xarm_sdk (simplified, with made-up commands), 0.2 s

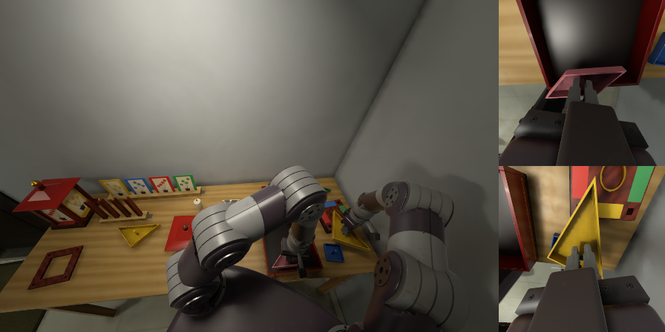R 507 -241 123, 0 0 -100, 74 -67 0, 11. L 298 -33 124, 0 0 -100, 23 -97 0, 11. Base. Camera 20 29 890, 65 27 -71, 38 -92 0
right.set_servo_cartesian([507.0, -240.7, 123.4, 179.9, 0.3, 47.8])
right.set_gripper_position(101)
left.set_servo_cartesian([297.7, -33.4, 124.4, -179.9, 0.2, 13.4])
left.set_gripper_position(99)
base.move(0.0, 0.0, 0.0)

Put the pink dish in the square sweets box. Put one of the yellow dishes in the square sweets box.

right.set_servo_cartesian([505.4, -240.1, 125.0, 179.7, 0.2, 47.8])
right.set_gripper_position(0)
left.set_servo_cartesian([296.0, -32.8, 125.1, -180.1, 0.0, 13.4])
left.set_gripper_position(0)
base.move(-0.2, 0.1, 0.0)
